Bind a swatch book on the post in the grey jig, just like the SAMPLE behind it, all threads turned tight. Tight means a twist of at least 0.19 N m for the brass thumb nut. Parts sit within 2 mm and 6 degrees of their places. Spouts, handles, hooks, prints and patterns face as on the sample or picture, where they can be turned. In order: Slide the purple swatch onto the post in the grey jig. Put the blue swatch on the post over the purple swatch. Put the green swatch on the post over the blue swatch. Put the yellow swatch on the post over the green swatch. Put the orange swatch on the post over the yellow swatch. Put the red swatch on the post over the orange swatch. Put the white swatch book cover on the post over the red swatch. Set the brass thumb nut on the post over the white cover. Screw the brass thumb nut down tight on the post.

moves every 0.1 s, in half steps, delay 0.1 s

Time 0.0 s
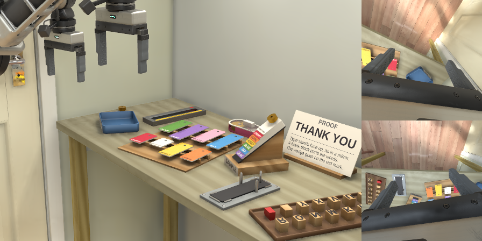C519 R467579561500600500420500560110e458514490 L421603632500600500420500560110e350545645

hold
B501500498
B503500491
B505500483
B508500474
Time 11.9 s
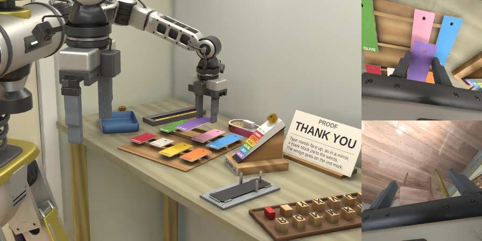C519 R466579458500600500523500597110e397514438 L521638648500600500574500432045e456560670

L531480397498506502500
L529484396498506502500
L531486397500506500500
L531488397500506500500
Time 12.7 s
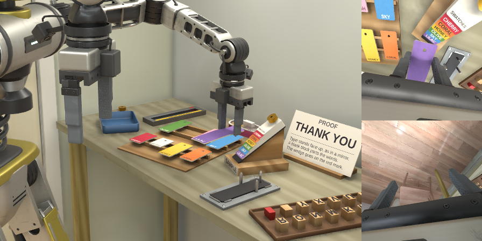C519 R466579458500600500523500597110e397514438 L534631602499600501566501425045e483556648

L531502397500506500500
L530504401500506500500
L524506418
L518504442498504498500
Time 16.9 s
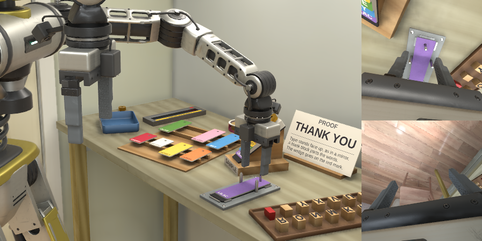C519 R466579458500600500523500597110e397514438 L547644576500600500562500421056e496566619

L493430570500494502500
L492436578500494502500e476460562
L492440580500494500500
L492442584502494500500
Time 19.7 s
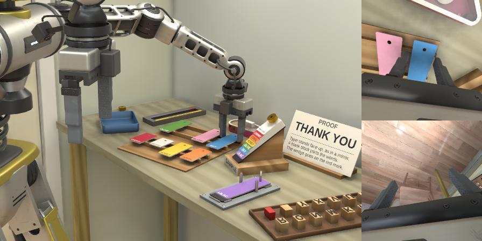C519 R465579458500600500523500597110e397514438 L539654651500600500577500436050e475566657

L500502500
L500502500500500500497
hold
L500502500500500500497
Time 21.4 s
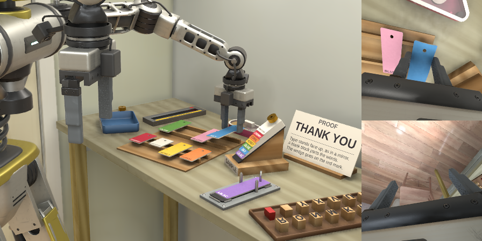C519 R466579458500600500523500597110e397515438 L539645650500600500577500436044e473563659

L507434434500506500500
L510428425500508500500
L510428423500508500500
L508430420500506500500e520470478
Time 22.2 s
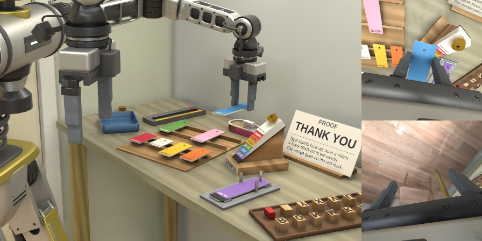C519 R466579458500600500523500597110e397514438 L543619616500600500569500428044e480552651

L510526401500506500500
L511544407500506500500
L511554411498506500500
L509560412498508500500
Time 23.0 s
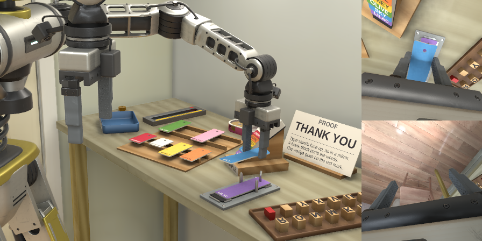C519 R466579458500600500523500597110e397514438 L547639577499600500562501422044e495561623

L501540490
L500524500
L500508502
hold
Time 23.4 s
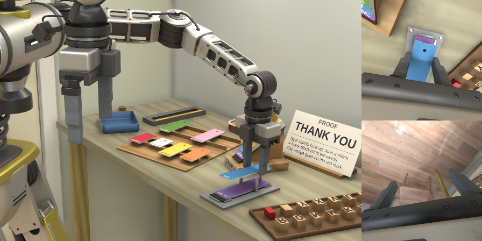C519 R466579458500600500523500597110e397514438 L547646574500600500561500421044e496566618

hold
L502508500
L502516500
L500516500
L500514502
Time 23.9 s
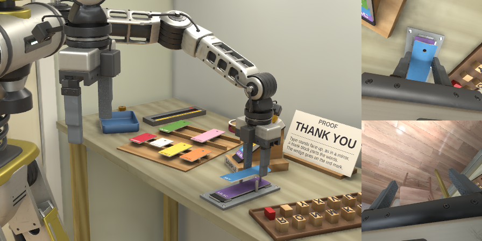C519 R466579458500600500523500597110e397514438 L547648574500600500561500421044e496567618

L500516500
L500520500
L500524500
L500522500
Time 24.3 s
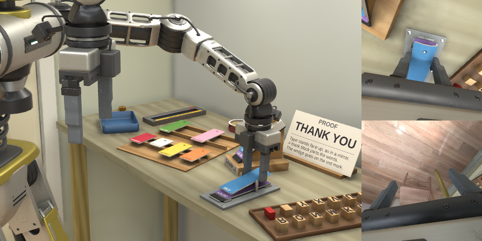C519 R466579458500600500523500597110e397514438 L547651574500600500561500421044e496569617

L498514500
L500508500
hold
hold
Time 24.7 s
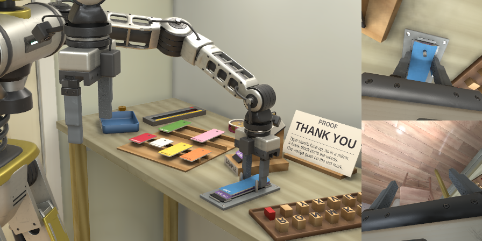C519 R466579458500600500523500597110e397514438 L547654574500600500561500421044e496571616

L500502500500500500503
hold
L500500500502498500509
hold
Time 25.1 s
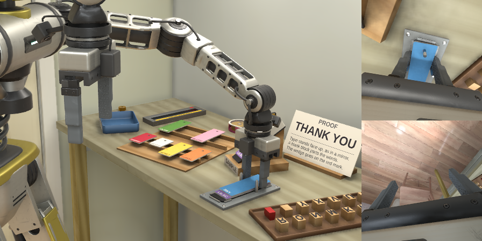C519 R466579458500600500523500597110e397514438 L547655574500600500561500421047e496571616

L500500500500500500500
hold
hold
hold
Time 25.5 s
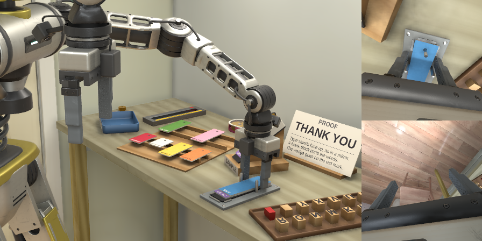C519 R466579458500600500523500597110e397514438 L547655574500600500561500421056e496571616

L500478500
L500454502e501464512
L492434517
L484426539500498500500
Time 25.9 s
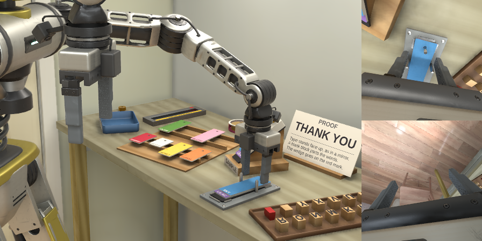C519 R466579458500600500523500597110e397514438 L547650575500600500561500421056e496567618

L474438562500496500500
L466458581500494502500
L461476590500494502500
L460486592500494502500
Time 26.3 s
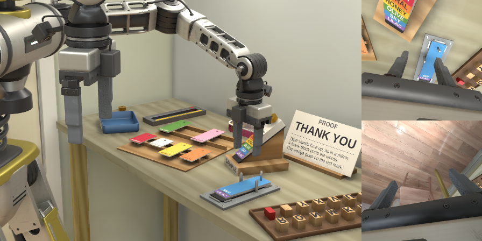C519 R466579458500600500523500597110e397514438 L542637587500600500563500423056e491558633

L460494594500496500500
L460498594500496500500
L458502594500494502500
L458502594502494502500
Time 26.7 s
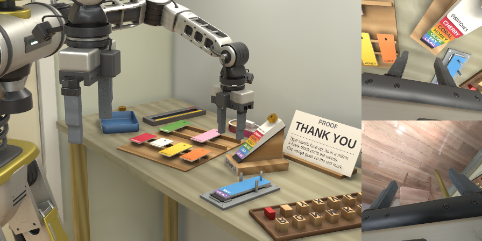C519 R466579458500600500523500597110e397514438 L534635605500600500566500425056e480557652

L458504594502494500500
L460506594500496500500
L460508594500496500500
L460508594500494500500
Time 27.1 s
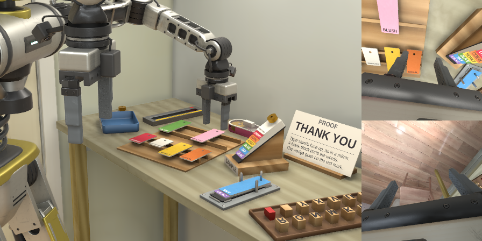C519 R466579458500600500523500597110e397514438 L524636629500600500569500428056e465559665

L460508594500494500500
L460510594502494500500
L458512592502494500500
L458514592500494502500
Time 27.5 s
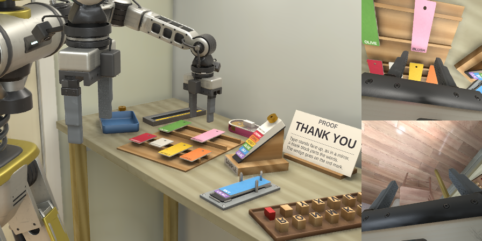C519 R466579458500600500523500597110e397514438 L515638650500600500573500431056e450562673

L460516592
L460518592500496500500
L460520592502494500500e455512506
L463526585502494500500e467514505
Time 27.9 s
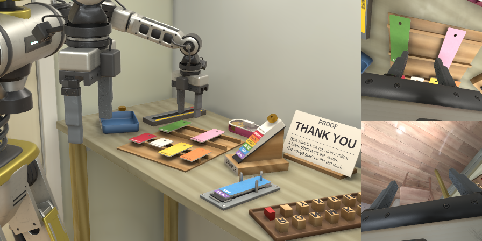C519 R466579458500600500523500597110e397514438 L506641671500600499575500434056e438564677

L478536554
L490540523
L499526506
hold
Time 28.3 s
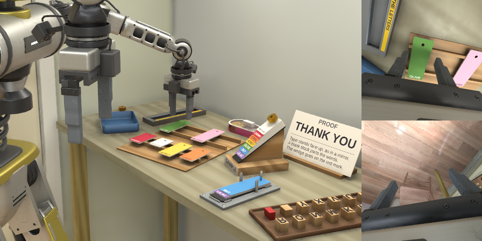C519 R466579458500600500523500597110e397514438 L501648683499600500577500436056e435565677

hold
hold
L498516498
L496528498500498500497
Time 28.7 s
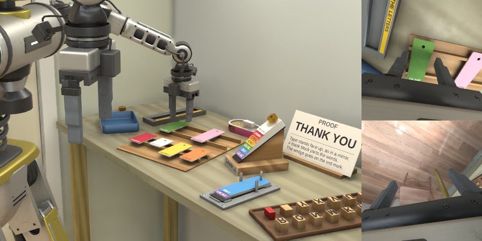C519 R466579458500600500523500597110e397514438 L501650683500600500577500436056e435565677

L498522500
L498510500500500500497
L500504500
hold
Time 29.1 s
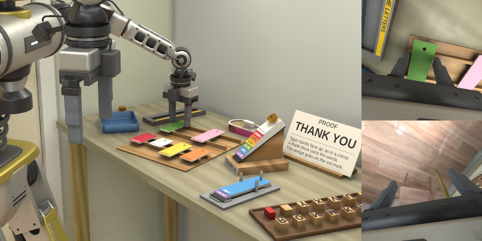C519 R466579458500600500523500597110e397514438 L500654683500600500577501436050e437565677

hold
L500500500500500500497
hold
L500500500500500500497
L500494500
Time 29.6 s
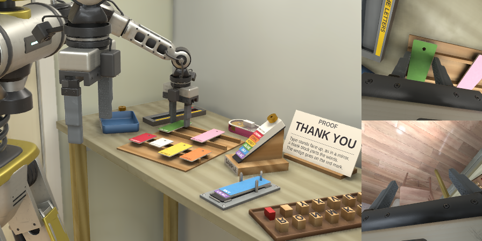C519 R466579458500600500523500597110e397514438 L500654683500600500577500436047e437565677

L500484500
L500474500
L500470500
L500480500
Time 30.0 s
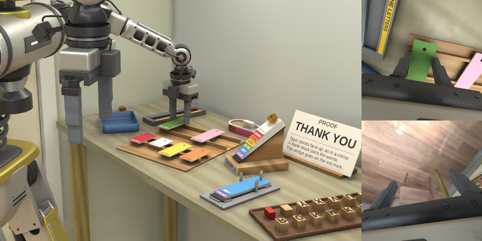C519 R466579458500600500523500597110e397514438 L500651683500600500577500436045e435565677

hold
L500500500
hold
L502498498
L508488485
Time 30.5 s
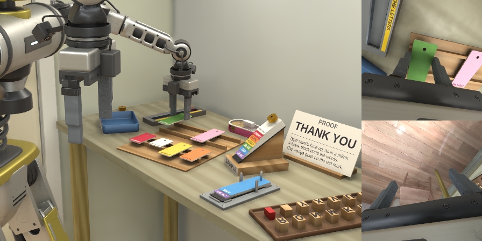C519 R466579458500600500523500597110e397514438 L500648683500600500577500436045e434565677

L513476467500502500500
L526472440500504500500
L537474417500506500500
L542478404500506500500
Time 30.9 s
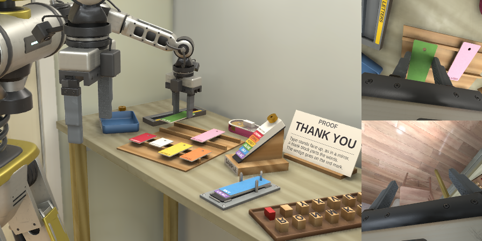C519 R465579458500600500523500597110e397514438 L503644676500600500576500435045e436565677

L542480402500506500500
L542480404500506500500
L542482404498506500500
L542484402498506500500
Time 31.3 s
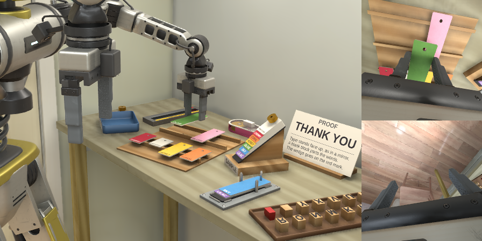C519 R466579458500600500523500597110e397514438 L513639655500600501573501432045e447562674

L542488402
L542490402500504500500e572486459
L542492402500506500500e573480453
L544492402500506500500
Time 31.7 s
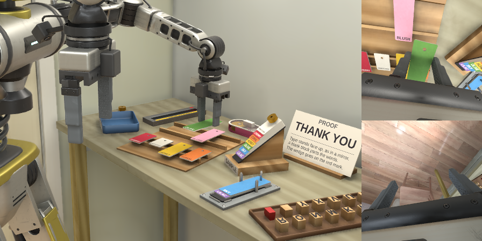C519 R466579458500600500523500597110e397514438 L522636633500600500570501429045e462560667

L544494402500506500500
L542498402498506500500
L542500402498506500500
L542502402500506500500
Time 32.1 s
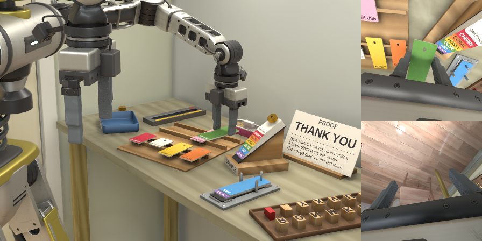C519 R466579458500600500523500597110e397514438 L531635611500600500567501426045e478558654

L542502402500506498500
L542508402500506500500
L542514406500506500500
L537526415
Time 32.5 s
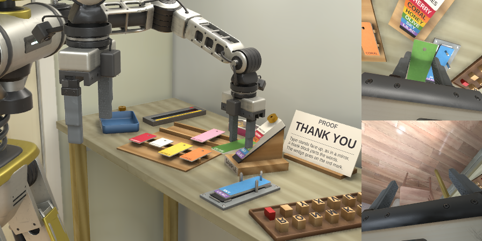C519 R466579458500600500523500597110e397514438 L541636589499600501564501423045e491559635

L531534429498504498500
L518540460
L507538487
L502524500
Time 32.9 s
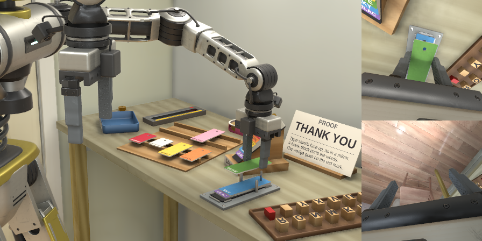C519 R466579458500600500523500597110e397514438 L547642574499600500561501421045e496565619

hold
hold
hold
hold
hold
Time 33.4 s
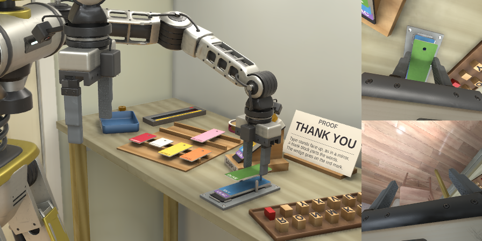C519 R466579458500600500523500597110e397514438 L547646574500600500561500421045e496567618

L500506500
L498510502
L498512502
L500512500
L500516498
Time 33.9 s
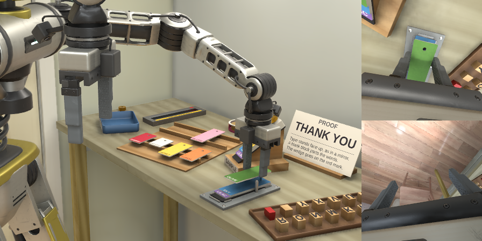C519 R466579458500600500523500597110e397514438 L547648574500600500561500421045e496568618

L500520500
L500524500
L500522500
L500514500
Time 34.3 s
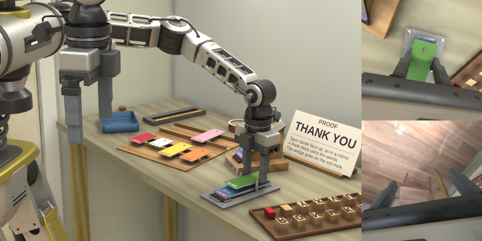C519 R466579458500600500523500597110e397514438 L547652574500600500561500421045e496570617

L500508500
hold
hold
L500502500500500500503
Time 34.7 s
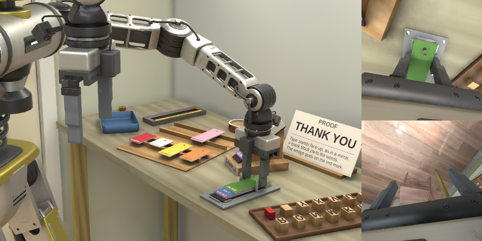C519 R466579458500600500523500597110e397514438 L547654574500600500561500421045e496571616

hold
L500500500500500500509
hold
hold
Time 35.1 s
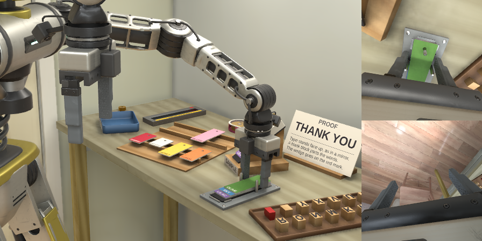C519 R466579458500600500523500597110e397514438 L547654574500600500561500421056e496572616

L500500500
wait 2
L500478500
L498456504
L484442518500498500500e496456538
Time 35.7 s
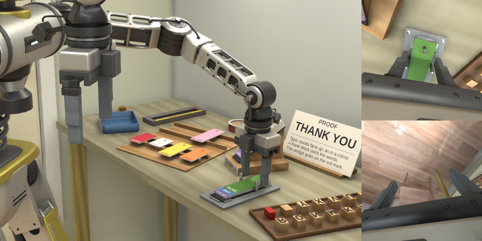C519 R466579458500600500523500597110e397514438 L547652574500600500561500421056e496571617

L468442539500496500500
L454458560500494500500
L442478573500492502500
L438488578500492502500
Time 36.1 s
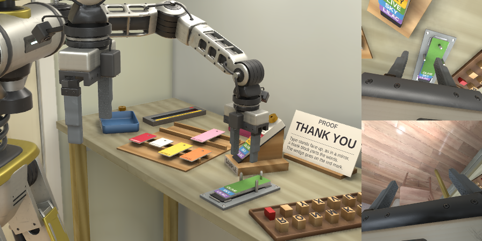C519 R466579458500600500523500597110e397514438 L539640584500600500564500423056e493561630

L438492580500492500500
L438496580500492500500
L438500578500492502500
L438504578502490502500
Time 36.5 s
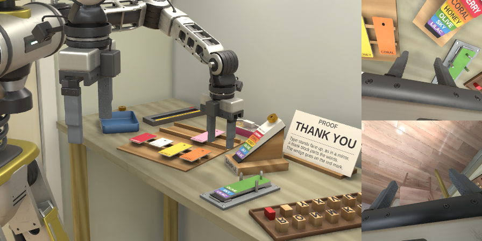C519 R466579458500600500523500597110e397514438 L525639602500600500569499428056e481559650

L436510580502490502500
L438512580500492500500
L438514578500492500500
L440518576500492502500
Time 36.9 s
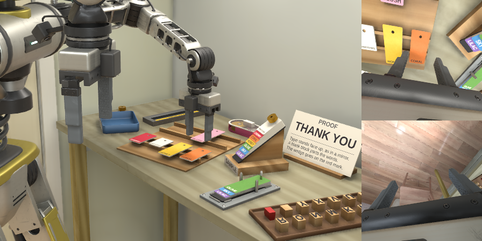C519 R466579458500600500523500597110e397514438 L511641619500600500574500433056e465560665

L445526571500492502500
L463536545
L484540518
L498526504502500500500
